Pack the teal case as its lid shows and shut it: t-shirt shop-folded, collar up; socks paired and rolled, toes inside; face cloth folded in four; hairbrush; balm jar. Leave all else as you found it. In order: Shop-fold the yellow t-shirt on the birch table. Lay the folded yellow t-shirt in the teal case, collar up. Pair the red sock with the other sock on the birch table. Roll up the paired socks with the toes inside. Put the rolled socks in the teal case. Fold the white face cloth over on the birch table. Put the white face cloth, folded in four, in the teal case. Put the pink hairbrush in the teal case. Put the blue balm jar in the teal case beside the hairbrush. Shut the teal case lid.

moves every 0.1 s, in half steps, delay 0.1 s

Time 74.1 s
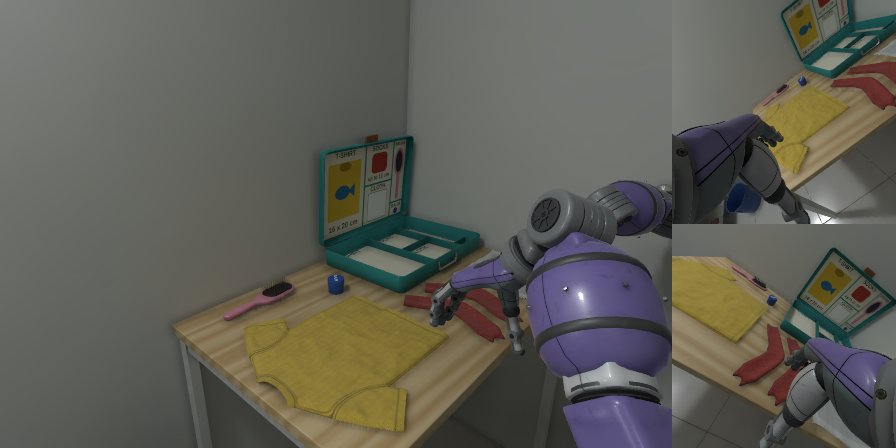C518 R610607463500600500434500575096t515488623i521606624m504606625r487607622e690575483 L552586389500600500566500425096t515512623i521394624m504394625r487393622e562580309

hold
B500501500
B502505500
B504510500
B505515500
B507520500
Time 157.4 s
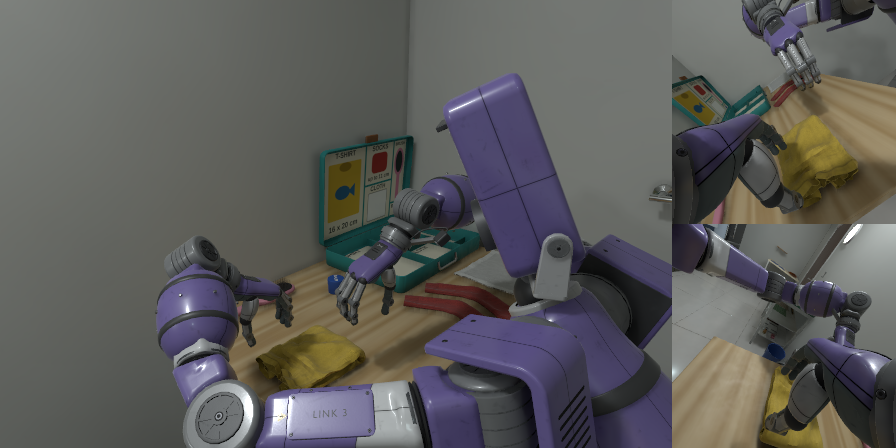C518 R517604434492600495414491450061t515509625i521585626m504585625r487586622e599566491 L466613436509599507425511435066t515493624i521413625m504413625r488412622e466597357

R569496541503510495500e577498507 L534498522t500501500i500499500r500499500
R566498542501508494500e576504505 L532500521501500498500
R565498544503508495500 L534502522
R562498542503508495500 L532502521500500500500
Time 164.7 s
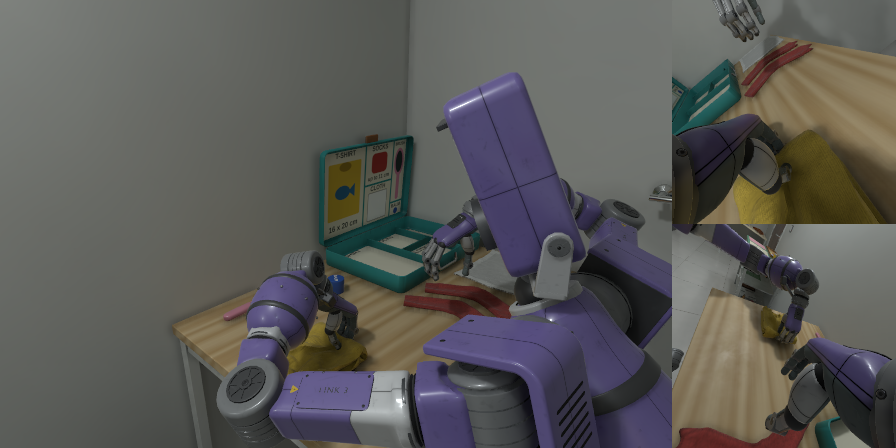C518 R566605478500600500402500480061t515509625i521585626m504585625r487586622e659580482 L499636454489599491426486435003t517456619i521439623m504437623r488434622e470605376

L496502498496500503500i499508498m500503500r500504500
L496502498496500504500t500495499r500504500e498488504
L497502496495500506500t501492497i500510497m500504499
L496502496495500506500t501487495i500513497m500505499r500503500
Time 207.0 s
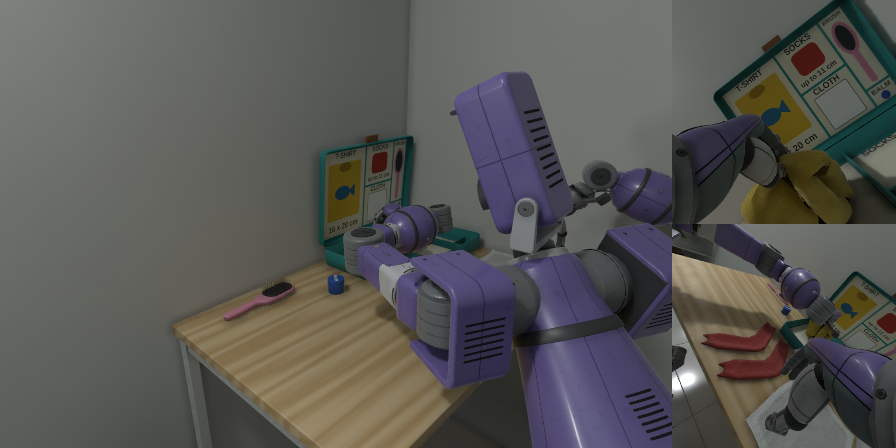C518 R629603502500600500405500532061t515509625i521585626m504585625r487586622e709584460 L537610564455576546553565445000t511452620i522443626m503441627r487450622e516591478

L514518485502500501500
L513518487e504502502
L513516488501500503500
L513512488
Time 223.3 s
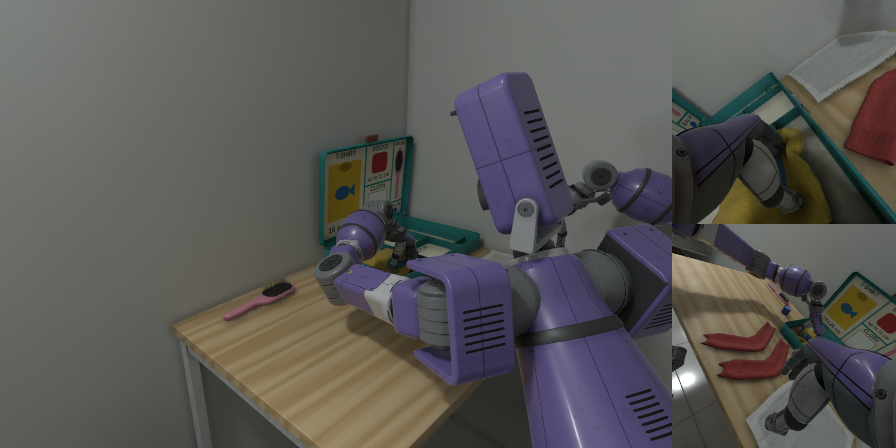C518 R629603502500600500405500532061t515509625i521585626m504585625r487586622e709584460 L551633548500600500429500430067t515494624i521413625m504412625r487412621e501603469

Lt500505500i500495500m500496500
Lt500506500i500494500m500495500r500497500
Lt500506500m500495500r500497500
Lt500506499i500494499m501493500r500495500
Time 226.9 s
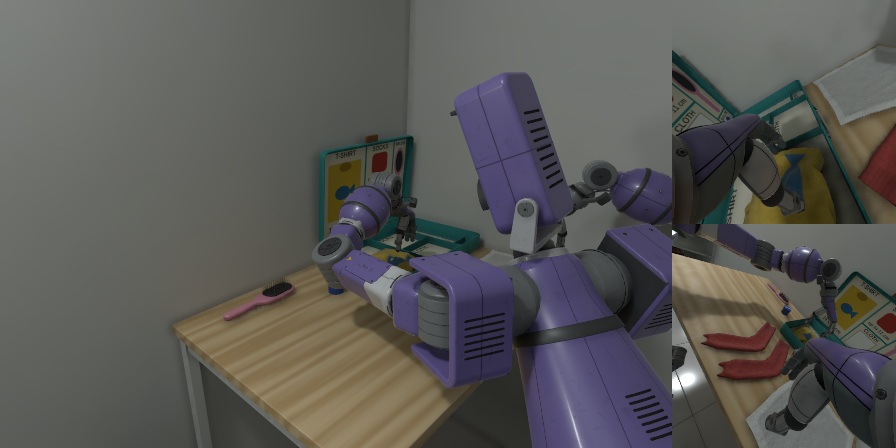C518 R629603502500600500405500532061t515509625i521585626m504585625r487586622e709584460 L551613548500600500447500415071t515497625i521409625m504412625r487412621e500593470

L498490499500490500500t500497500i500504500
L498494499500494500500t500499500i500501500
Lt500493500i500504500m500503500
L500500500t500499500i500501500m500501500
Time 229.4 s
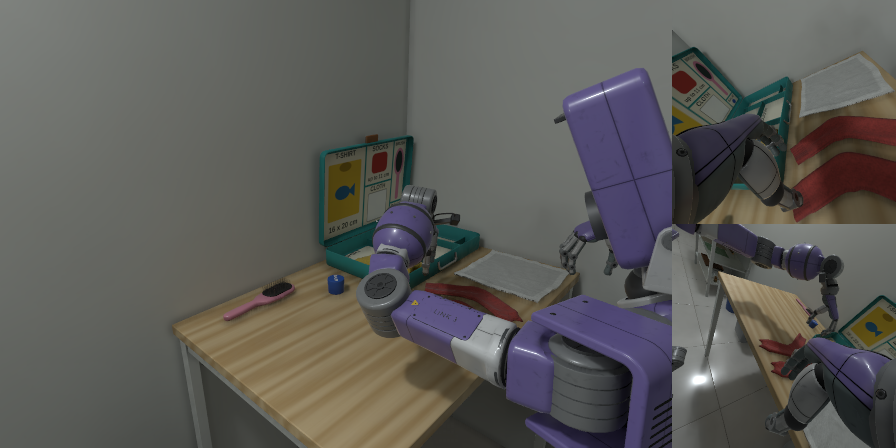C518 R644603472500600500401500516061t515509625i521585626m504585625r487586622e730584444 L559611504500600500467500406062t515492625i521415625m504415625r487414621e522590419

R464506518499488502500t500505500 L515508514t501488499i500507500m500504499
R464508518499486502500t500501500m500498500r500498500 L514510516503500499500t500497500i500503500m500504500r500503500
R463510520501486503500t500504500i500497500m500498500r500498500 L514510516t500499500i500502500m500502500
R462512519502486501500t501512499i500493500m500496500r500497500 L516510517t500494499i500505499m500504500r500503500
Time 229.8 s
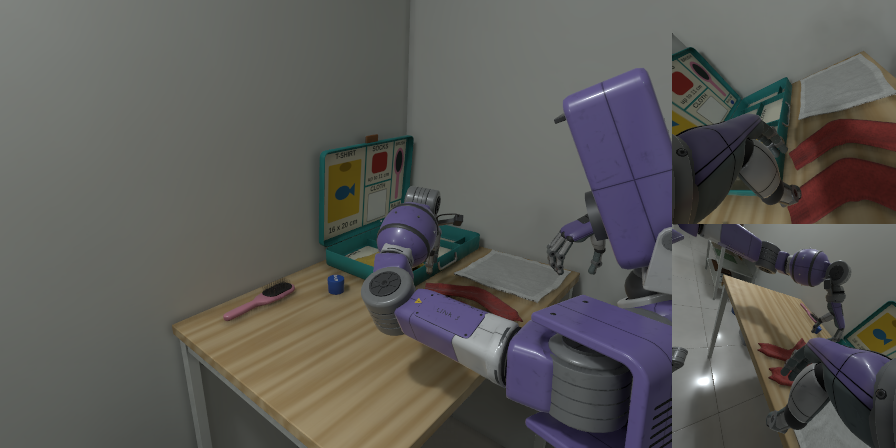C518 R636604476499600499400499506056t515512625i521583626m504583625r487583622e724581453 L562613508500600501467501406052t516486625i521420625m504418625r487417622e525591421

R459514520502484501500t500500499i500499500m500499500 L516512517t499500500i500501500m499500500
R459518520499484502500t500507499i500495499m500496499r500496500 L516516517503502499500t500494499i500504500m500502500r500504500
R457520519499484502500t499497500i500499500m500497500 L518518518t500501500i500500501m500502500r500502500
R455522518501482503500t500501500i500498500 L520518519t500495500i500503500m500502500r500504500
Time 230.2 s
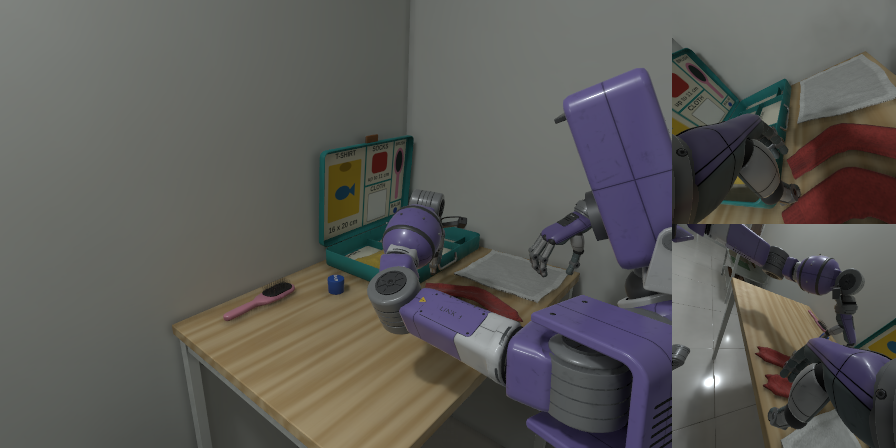C518 R628607480498600499400498496047t515517624i521579625m504580625r487580622e719580459 L565615511501600502466502406047t515484624i521422625m504420625r487420622e527592423

R457524519501480503500t500501500i500499500m500500501r500498500 L520520519t501487498i500508499m500504499
R458526517501482503500t501508500i500495500m500499500r500497500 L518522518503500499500t500498500i500503500m500504500r500504500
R458530517501484503500t500500501i500499500e461498529 L520522519t500498500i500503500m500502500
R459532515500484500500t500508499i500495499m500495499r500497500 L520524519t500495499i500504499m500503500r500503500
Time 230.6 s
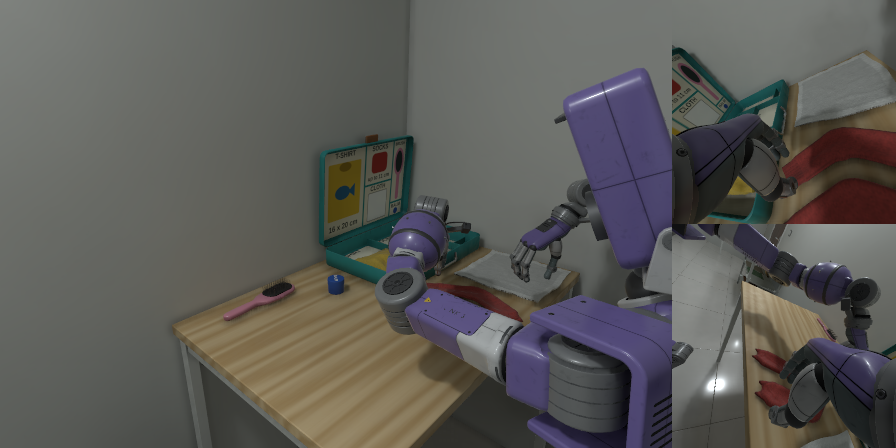C518 R619612484497600499402497482041t515520624i521575625m504578626r487577622e710581466 L569620515501600503466503406033t516475623i521429625m504424625r487425622e531594426

R459532515500486500500t499499500i500499500m500498500 L520526519t499502501i501500500
R458538512500486500500t500502500i500499500r500497500 L518528518t500499500i500502500m500501500r500503500
R463542511502488501500t501508499i500496500m500498500 L514528516t499503501i500499501m500501501
R469542509502490501500t500499500i500501500m500499500r500498500 L512528513t500499500m500500501
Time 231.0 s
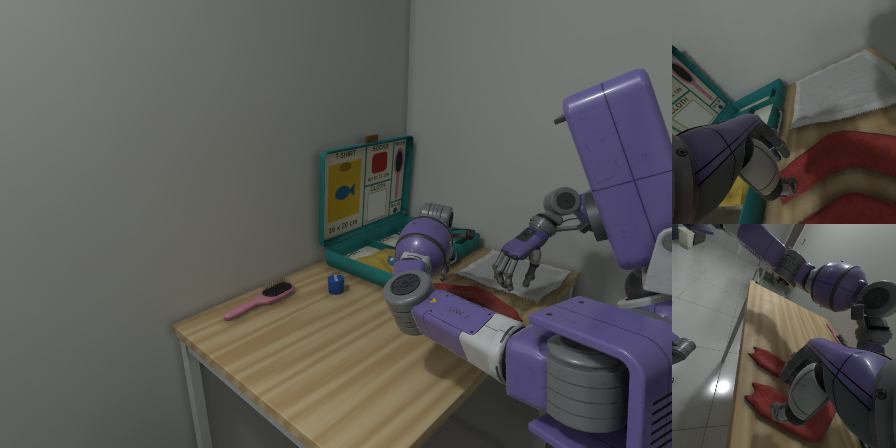C518 R609620487497600498404497471036t515523624i521573625m504575625r487574622e701582473 L573625519501600503466503406032t515475624i521430625m504427625r488428622e535596429

R479540507500490500500t500503500i500498500m500498500 L506528505t500493499i500503500m500502500
R487538503500490500500t499495501i500500501m500497500 L504528502t500499500i500501500m500501500
R495538502i500499500 L500526500t500503501m500503500
R499538502 L500524500i500498500m500502500
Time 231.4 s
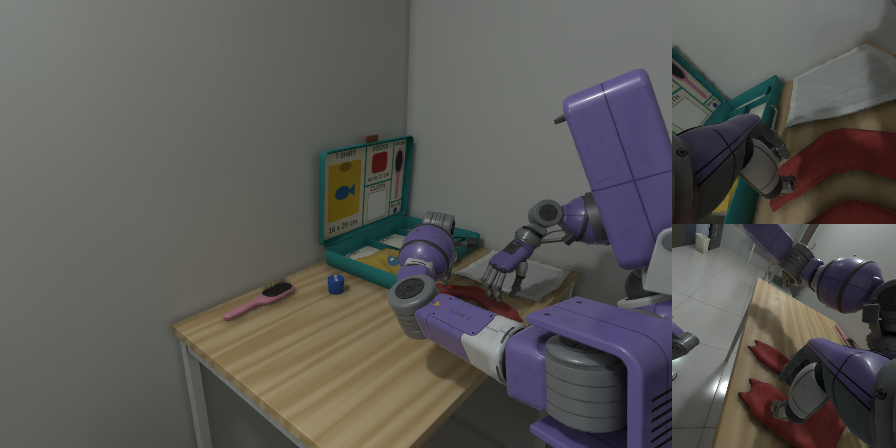C518 R605628489497600498407497463031t515526624i521571625m504572625r487572622e696585476 L575631521502600503466504406027t515472624i521432625m504428625r488429622e537599429

R500536500e501508498 L500524500i500499500e498504499
R500534500 L500524500t500501500
R500520500 L500512500
L500506500
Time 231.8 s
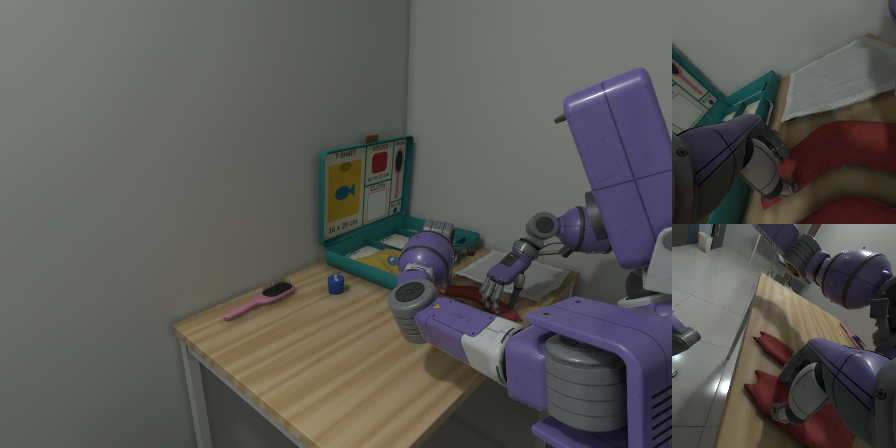C518 R604636489497600499407497463033t515523625i521571625m504571625r487572622e696588476 L575636521501600503466504406031t515476625i521430625m504430625r488429622e537601429

R500504500
hold
Rt501500500
Rt501503500i500498500m500498500r500497500 Lt500498500i500503500m500503500r500503500
R502504501t501504499i500499500m500499500r500494500 Lt500495499i500503499m500502499r500507500
Rt501509498i500496499m500498499 L500502500t501489498i500506499m500503499
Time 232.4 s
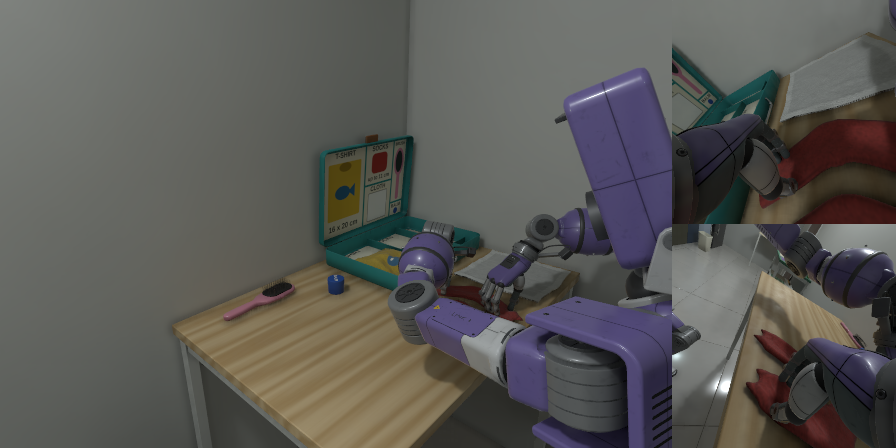C518 R604637489497600499407497463031t515523624i521570625m504570625r487570622e696588476 L575637521501600503466503406029t515476625i521432625m504432625r488431622e537601429

Rt501514497i500494499m500497499 Lt501485496i500507498m500503499r500504500
Rt501512497i500494499m500497499 Lt501490498r500502500
Rt501508498i500496499m500497499r500498500 L500500500t500494498i500504499m500503499r500502500
Rt500505499i500497499m500497500r500497500 Lt500496499i500503500r500502500
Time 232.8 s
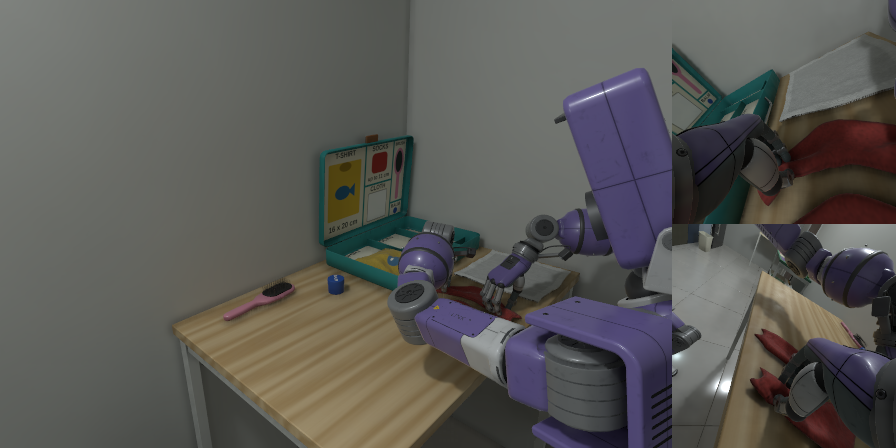C518 R604637489497600499407497463013t516537621i521564624m504567624r487566622e696588476 L575637521501600503466503406010t516462621i521439623m504435624r488437622e537601429

R502498501i500497500m500497500 L499500497m500503500r500502500
Rr500498500 Lt500497500i500502500r500502500
R502500501t500502500i500497500m500498500r500498500 Li500502500m500502500r500502500
R502500501t500503500m500498500r500497500 Lt500497500i500503500m500502500r500502500
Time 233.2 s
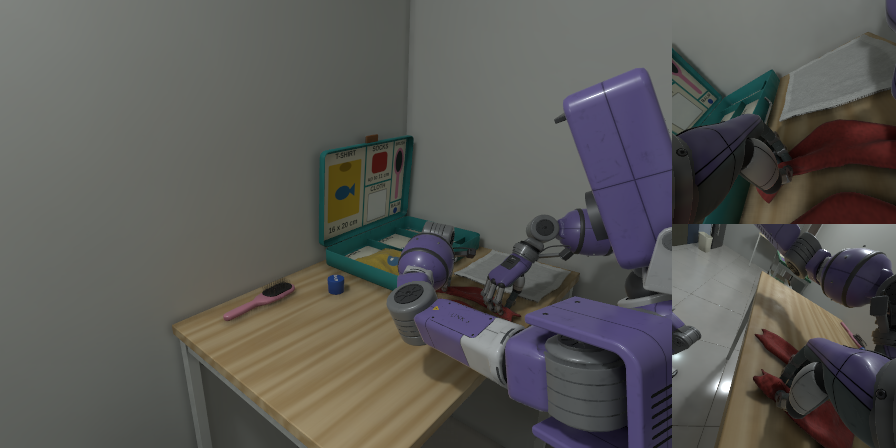C518 R605637489497600499407497463007t516540621i521560624m504563624r487563622e696588475 L575637520501600503466504406004t516458621i521442624m504438624r488439622e537601428

Ri500498500m500497500 Lt500497499m500503500r500503500
R502500501t500503500i500498500m500497500r500498500 L499500497t500496499i499504499m500503500
Ri500497500r500498500 Lt500496499m500503500r500503500
Rt500503499i500496499m500498500r500497500 Lt500495499i500505499
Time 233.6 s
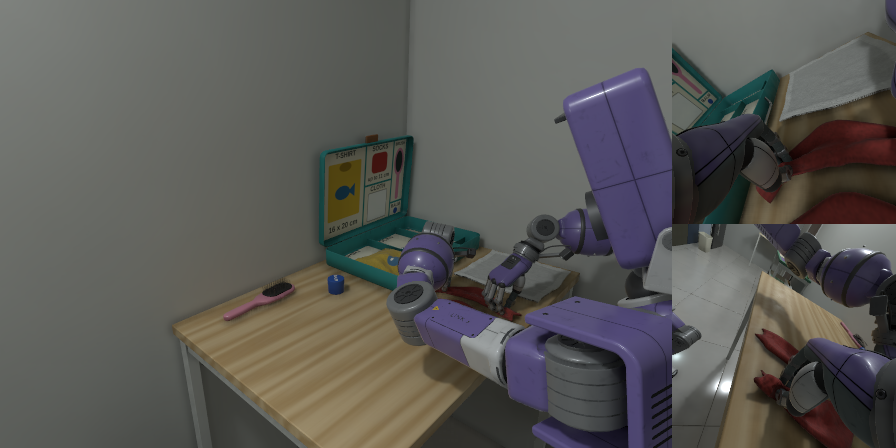C518 R605637489497600499407497463002t516543621i521559624m504560624r487560622e696588475 L575637520502600503466504406001t516458621i521442624m504441624r488442622e536602428

R502500501t500504499i500496499m500497500
Ri500496499r500498500 L498500499t501494498i500506498m500502499r500502500
Rr500498500
Rt501505499i500495499m500498500 Lm500502500
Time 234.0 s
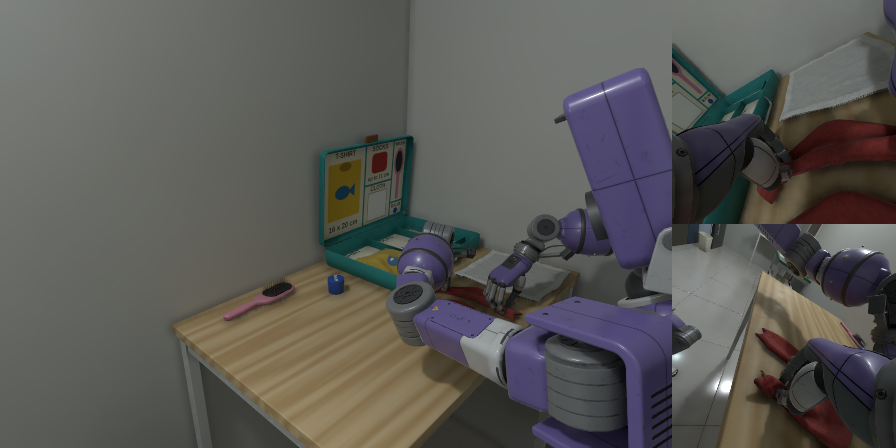C518 R605637489497600499407497463000t516543621i521558624m504558624r487557622e696588475 L575637520501600503466504406000t516458622i521443625m504442624r488445622e536602428

Rr500498500 Lm500502500
Rt501506498i500494498m500498499
Rt500507498m500497499r500498500 Lt500493498
Lr500501500
Ri499494498 Li500507498
Ri499493498r500499499 Lm500502499
hold
R500494500t501507497m500497499r500499500 L500496500t500493497r500501500
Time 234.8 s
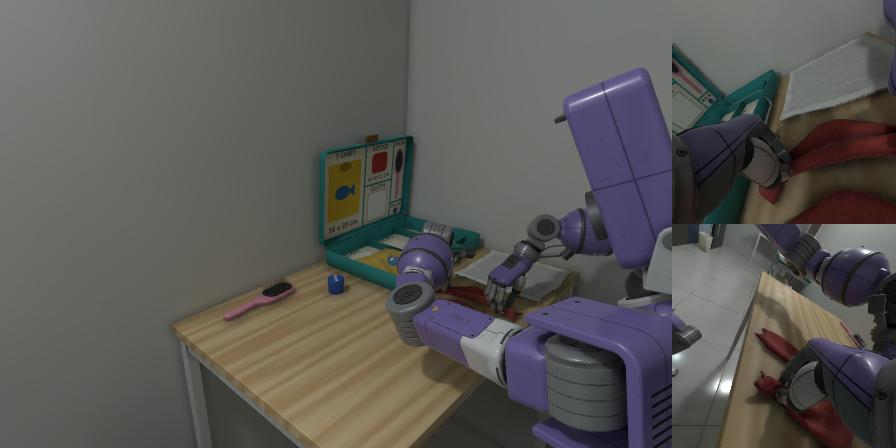C518 R605637489497600499407497463000t516544622i521558625m504556624r487553622e696588475 L575637520502600503466504406000t516457622i522443625m504443624r488446622e536602428

R500486500 L500486500
R498478499 L500476500
R499472497t501508497i500493498 L500470500
R497470496 L499470497
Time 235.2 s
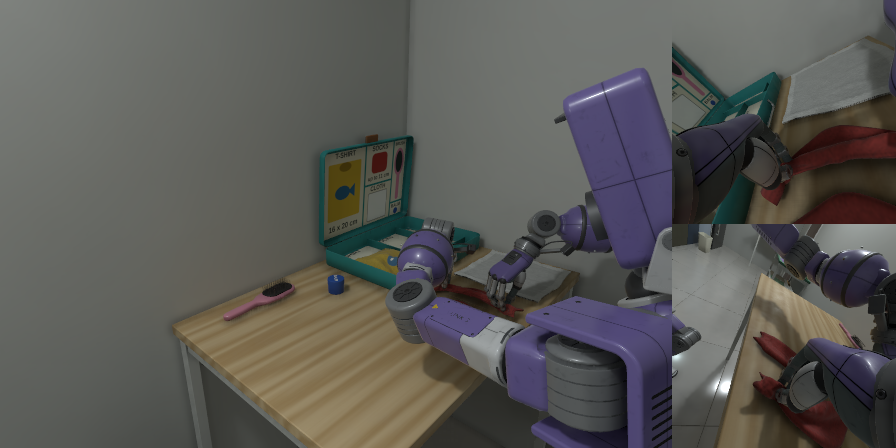C518 R605633489497600499407497463000t516543622i521557625m504555624r487553622e696587475 L574633520502600503466504406000t516457622i522443625m504444624r488447622e536599429

R497468496 L496470496
R494470495r500499500 L492470494
R489472490i499493497 L489472490
R487478487 L488478487
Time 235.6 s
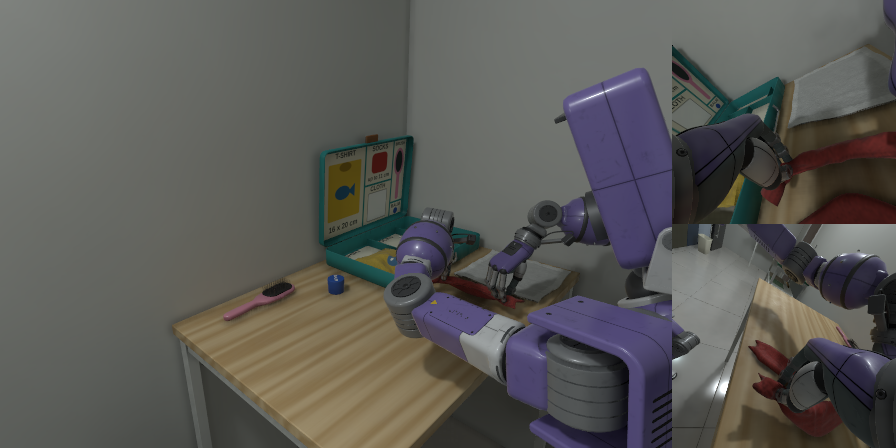C518 R604627488497600499407497463000t516543622i521557625m504555624r487552622e696585476 L573627519501600503466504406000t516457622i522443625m504444624r488447622e535597428

R487480487e495484502 L487480487
R489486490 L489486490
L496494496
hold
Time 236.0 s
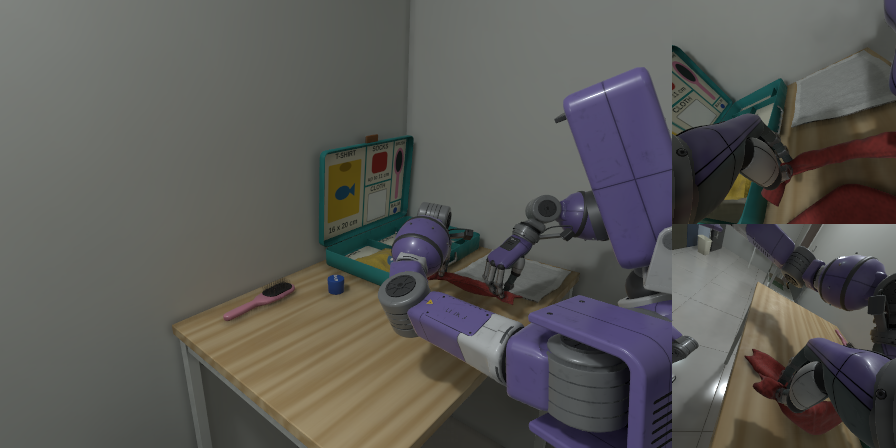C518 R602623486497600499407497463000t515544622i521557625m504555624r487552622e694583476 L571623516502600503466504406000t516457622i522443625m504444624r488447622e532596427

hold
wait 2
R495496493 L495496493
R489492486 L489492486
R485492481 L485492481
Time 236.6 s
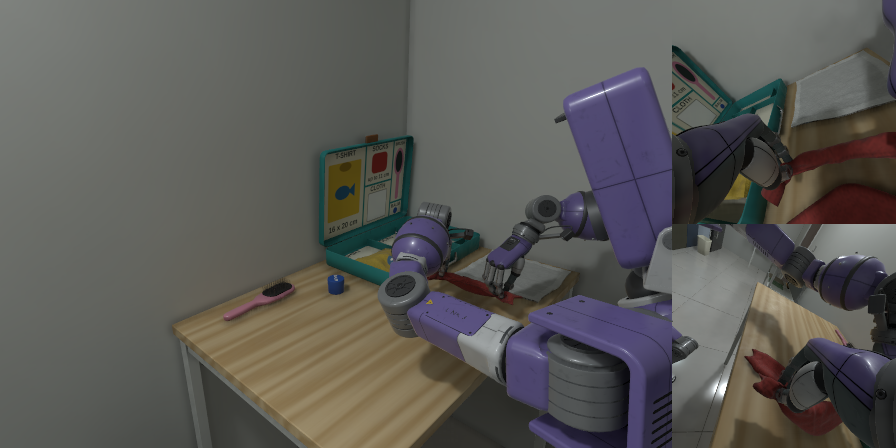C518 R601623485497600499407497463000t515544622i521557625m504555624r487552622e693582477 L570623515501600503466504406000t516457622i522443625m504444624r488447622e531596426

R485494481 L484496483
R483496480 L482498482
R481498479 L481498479
R477502479 L478502478
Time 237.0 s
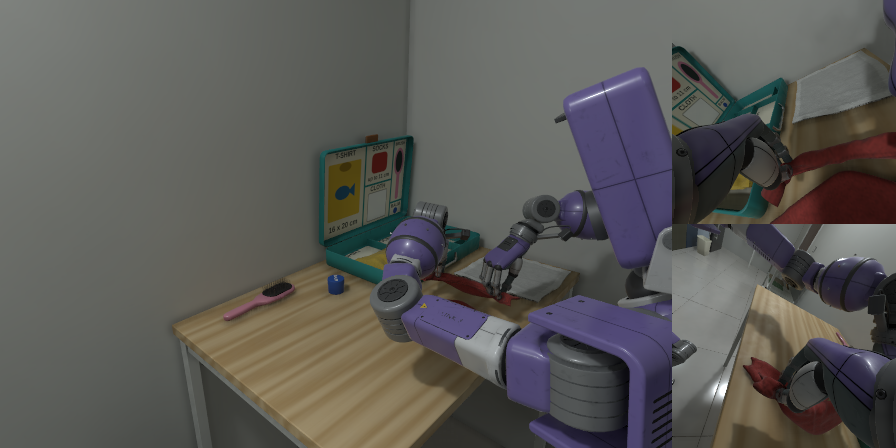C518 R597622481497600499407497463000t515544622i521557625m504555624r487552622e691582477 L567622511501600503466504406000t516457622i522443625m504444624r488447622e526596422

R475506478 L475506478
R475510478 L475510478
R479514480 L479512480
R482520482e487500504 L479518483e479506479
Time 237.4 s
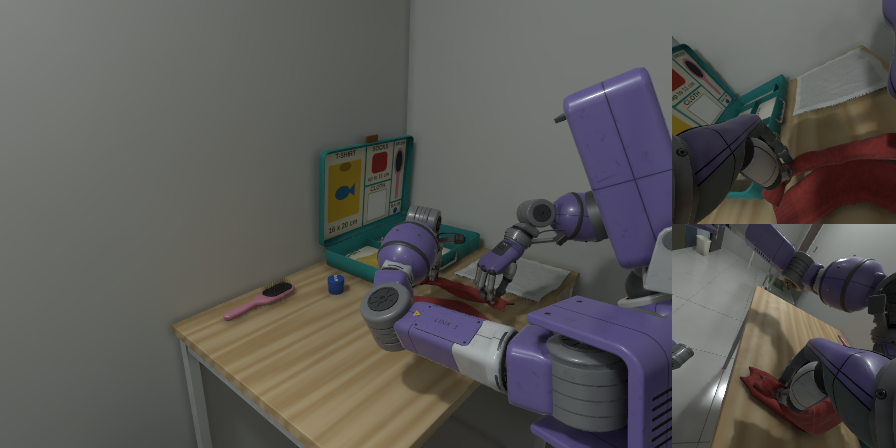C518 R592623476497600499407497463000t515544622i521557625m504555624r487552622e687582479 L562623507501600503466504406000t516457622i522443625m504444624r488447622e522599418

R485524486e489502504 L485524486
R487526489e489506504 L487528489
R489526490 L489528490
R491526491 L490524493
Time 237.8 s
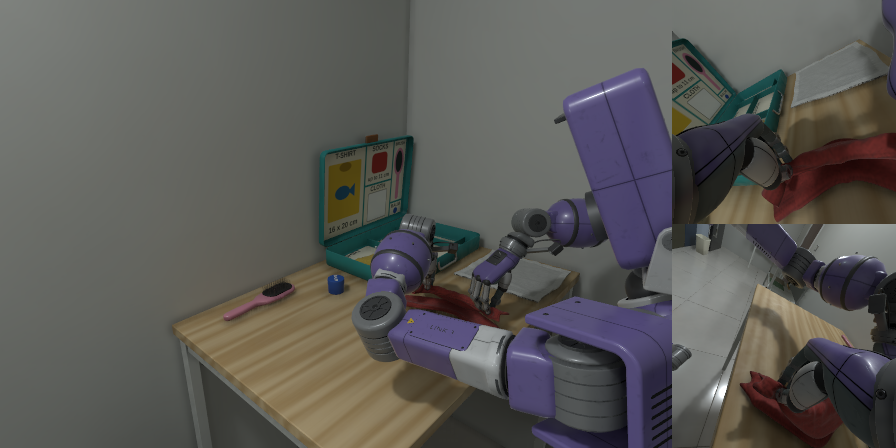C518 R589628474497600499407497463000t515544622i521557625m504555624r487552622e685583480 L559628504502600503466504406000t516457622i522443625m504444624r488447622e519600415

R493524492 L492524494
R496522496 L496522496
R496518498 L497520496
R498512499
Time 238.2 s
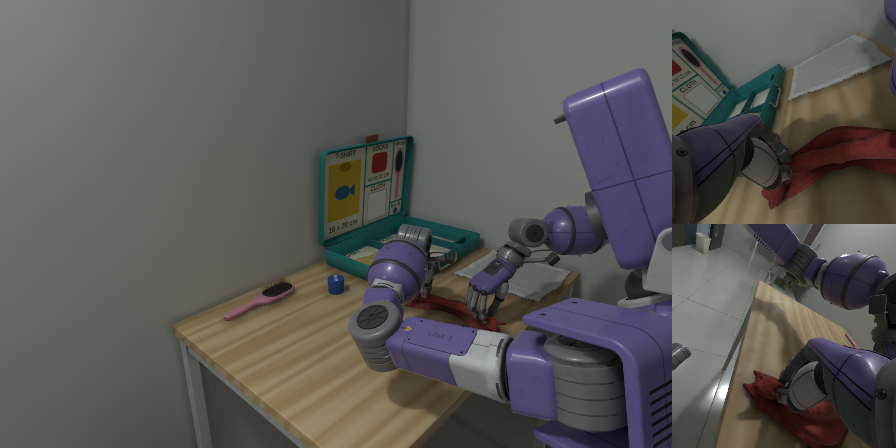C518 R588633472497600499407497463000t515544622i521557625m504555624r487552622e684585480 L557633503502600503466504406000t516457622i522443625m504444624r488447622e518604412

L498504499
R500500500
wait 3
L499500502
hold
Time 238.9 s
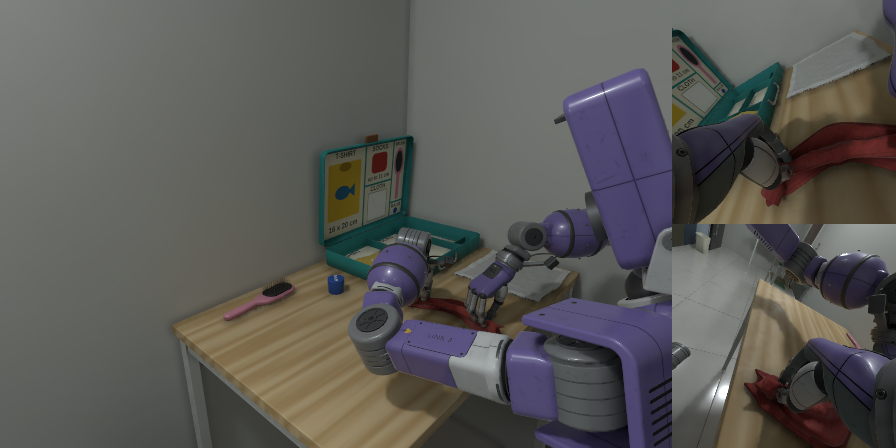C518 R587634472497600499407497463000t515544622i521557625m504555624r487552622e684586480 L557634502502600503466504406000t516457622i522443625m504444624r488447622e518604412

hold
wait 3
R502504501 L501504503
R504508504 L504506504i499507498
Rt501504499i500495499m500499500r500502500 L504508502t500497499i499505498m500501500r500498500
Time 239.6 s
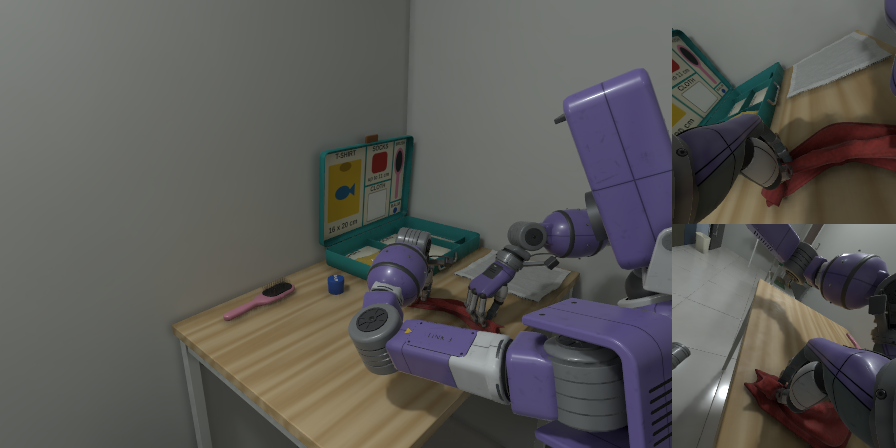C518 R587635472497600499407497463000t515544622i521557625m504555624r487552622e684586480 L557634503502600503466504406000t516457622i522443625m504444624r488447622e518604412

R502504501t500496501i500499500m500503501r500506500 L502504501t499504501i499500500m500497501r500494500
Rt500486502i500507500m500509501r500511500 Lt499513502i500493500m500492501r500489500
Rt500485502i500508500m500509501r500511500 Lt499514502i500492501m500492501
Rm500506500 Lt500510501r500494500
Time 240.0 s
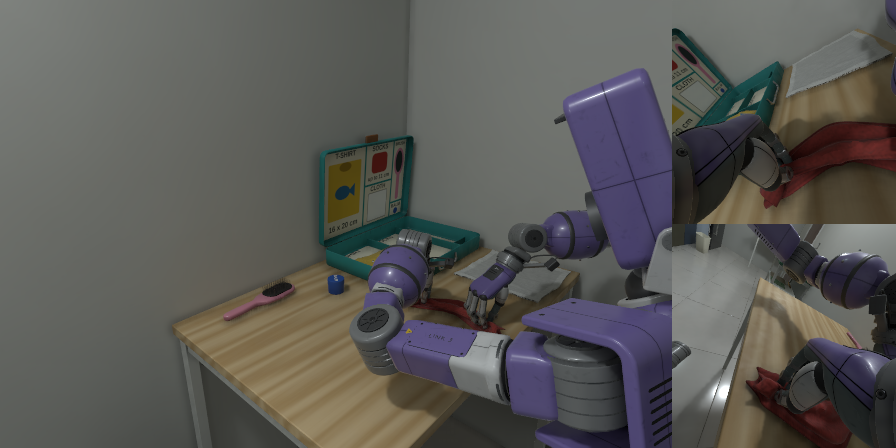C518 R588636472497600499407497463005t515538623i521558625m504559625r487558622e684586480 L557636503502600503466504406006t515462623i521441625m504440625r488441622e518605413

Rt500496500 Lt500503500i500498500r500497500
hold
Rt500499500i500502500m500502500r500502500 Lt500502500i500498500m500498500r500497500
Rt499495500i500505500m500505500r500505500 Lt500505500i500494500m500495500r500495500
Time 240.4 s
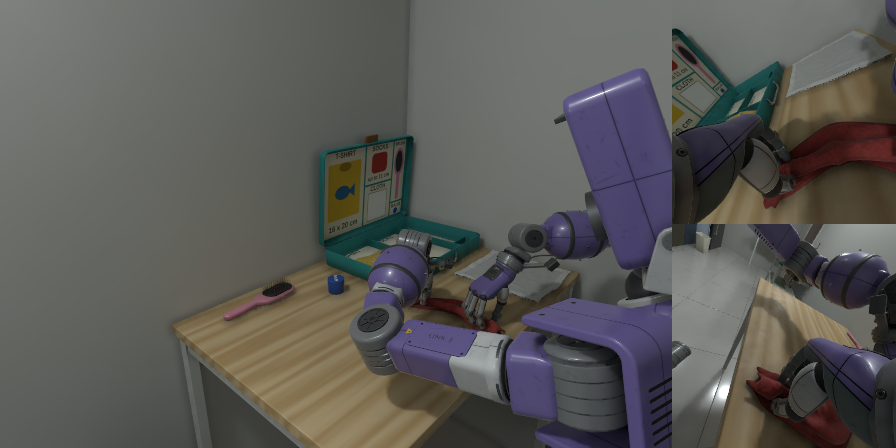C518 R588636472497600499407497463022t516528624i521565625m504565625r487566622e684586480 L557635503502600503466504406021t515471624i521435625m504435625r488434622e518605413

Li500495500
Rt500497500
Rt500498500i500502500m500502500r500502500 Lt500503500i500498500m500498500r500498500
R500498500t500497500i500503500m500504500r500503500 L500498500t500504500i500497500m500496500r500496500
R500494500i500502500m500502500 L500494500t500503500m500497500r500497500
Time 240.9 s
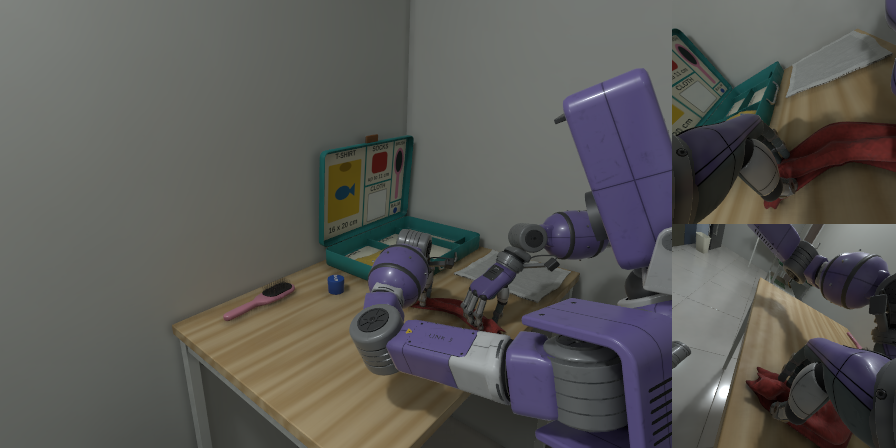C518 R588636472497600499407497463032t515523624i521571625m504570625r487571622e684586480 L557635503502600503466504406032t515477624i521430625m504430625r488429622e518604413

R500484500t500497500i500503500m500503500r500503500 L500486500t500503500i500497500m500497500r500497500
R500476500 L500476500
R500466500 L500464500
R500460500e498476499 L498460499
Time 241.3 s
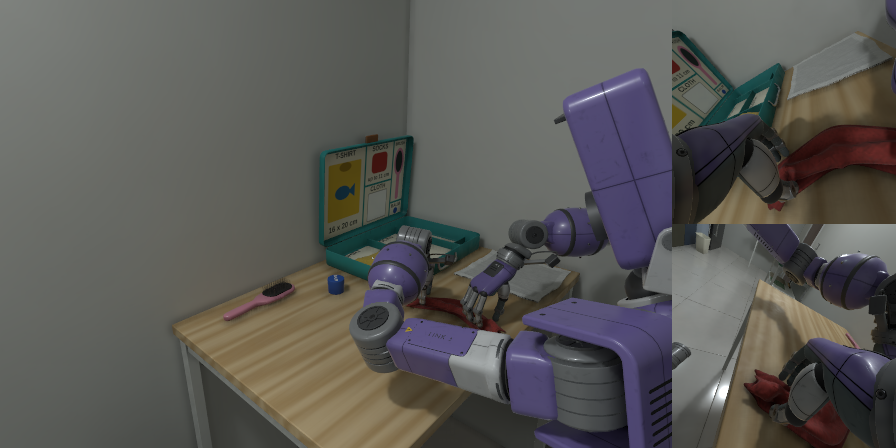C518 R588633472497600499407497463038t515520624i521574625m504574625r487574622e684585480 L557632503502600503466504406039t515480624i521426625m504426625r487426622e518603413

R500468500499508502500 L492464494500502500500
R501482498499516502500 L486470488502502501500
R502488496499522502500 L481474484503502499500
R502488496501524503500 L479474483503504499500
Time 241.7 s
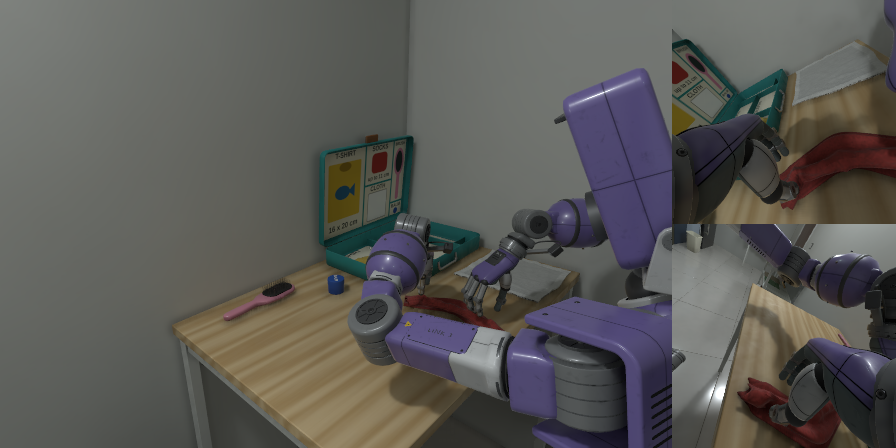C518 R588626472496600499405496470039t515520624i521574625m504574625r487575622e686581479 L555624501501600504465504406039t515480624i521426625m504426625r487425622e516599412

R504488497501524503500 L476474481503504499500
R504488497499526502500 L475472478503504499500
R503490495499528502500 L472474475503506499500
R503490495500530504500 L469476473504506497500
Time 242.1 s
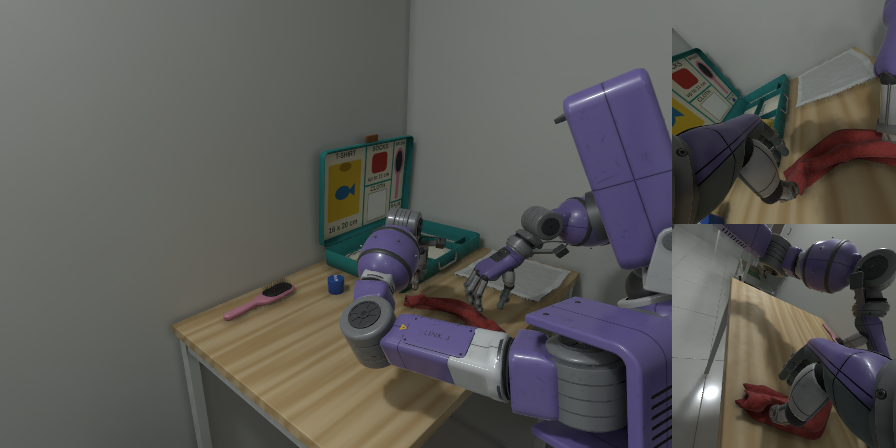C518 R589623472494600500401494489039t515520624i521574625m504574625r487575622e690578478 L550618497502600506462507408039t515480624i521426625m504426625r487425622e512598407

R503490495500532504500 L470480471504506497500e479494467
R504492493499532502500 L468482470504506497500e478492464
R504496493499534502500 L470482467505506498500
R504502493499534502500e499486497 L471486463505504498500
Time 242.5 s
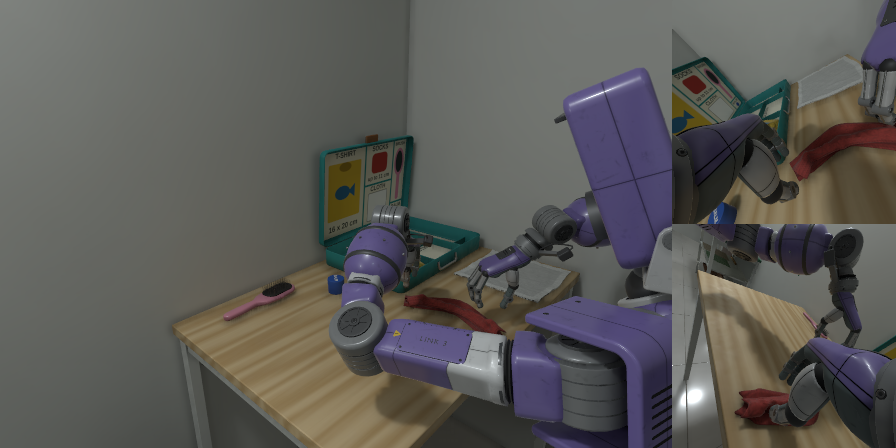C518 R589621470492600501401492513039t515520624i521574625m504574625r487575622e692576477 L543614491504599510458511410039t515480624i521426625m504426625r487425622e508597399

R504500491500534500500 L474488462504504497500
R502500487500534500500 L476488463504506497500
R499500488502534501500 L478492464504506497500
R499500488502532501500 L479494467504504497500
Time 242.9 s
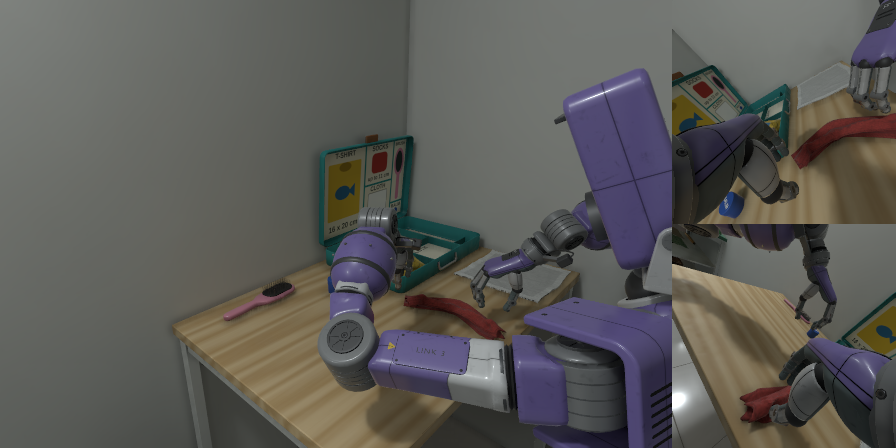C518 R590622468492600504408491537039t515520624i521574625m504574625r487575622e689574477 L538611483507599513455515412039t515480624i521426625m504426625r487425622e504598391

R501500489499530502500 L480496468504504497500
R501500489499528502500 L485498472503504499500
R501500489500526500500 L491498482
R499500488500524500500
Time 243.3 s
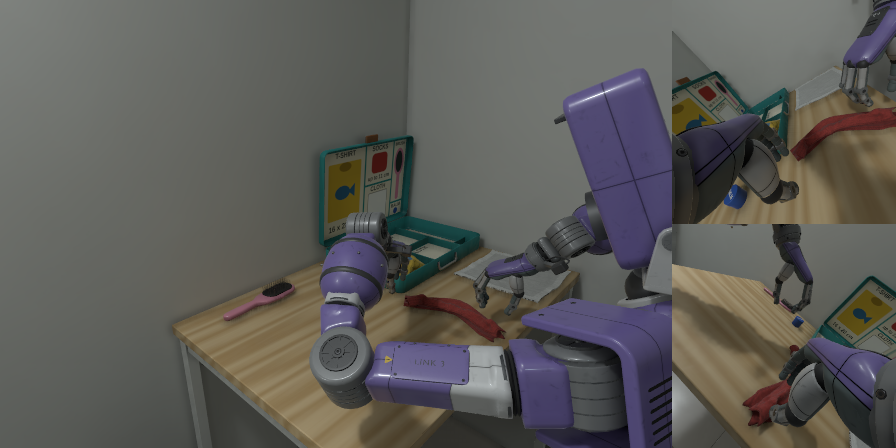C518 R590621466491599506418490557039t515520624i521574625m504574625r487575622e684572479 L534610477508598515453517414039t515480624i521426625m504426625r487425622e502598385

R499500488500522500500
R500500491500520500500
R499500493500512500500
hold
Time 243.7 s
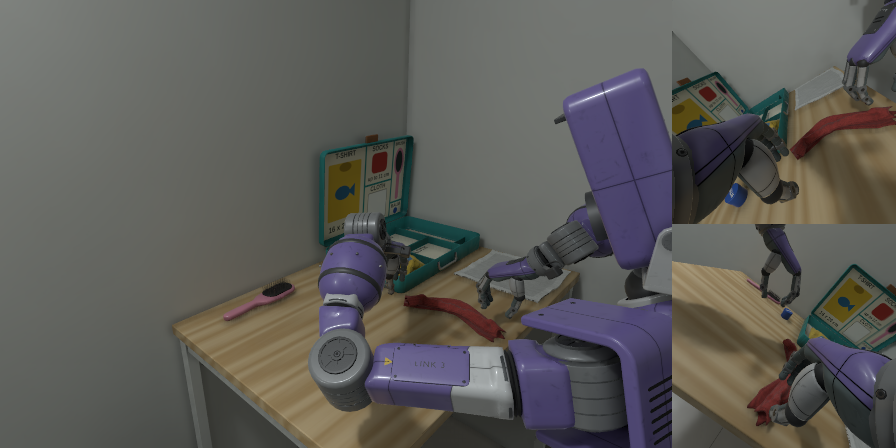C518 R590621464492599507428490569039t515520624i521574625m504574625r487575622e678571480 L534610477508599515453517414039t515480624i521426625m504426625r487425622e502598385

hold
hold
R500504500500508500500t500499500e489490499
R498510499502514501500i500501500m500501500r500501500e477492502
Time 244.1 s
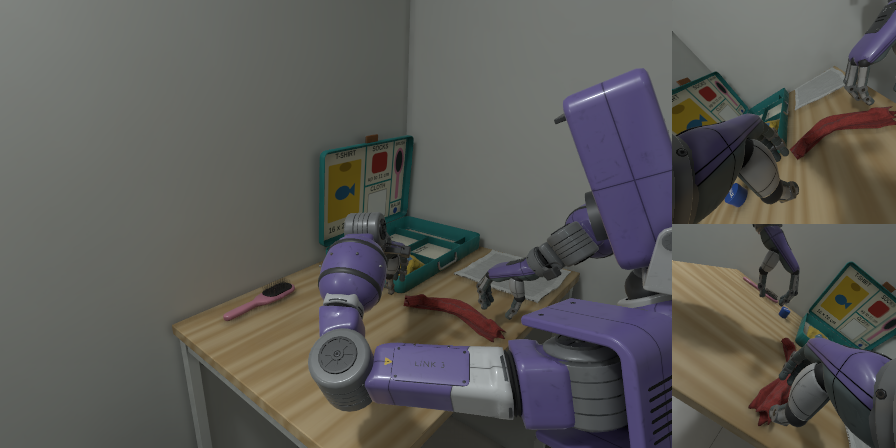C518 R590622464492599507430490571039t515520624i521574625m504574625r487575622e677570480 L534610477508599515453517414039t515480624i521426625m504426625r487425622e502599385

R496512498503518499500
R498516499500520500500t500499500m500501500
R498520499500522500500
R498520499502524501500t500498500i500501500m500501500r500501500
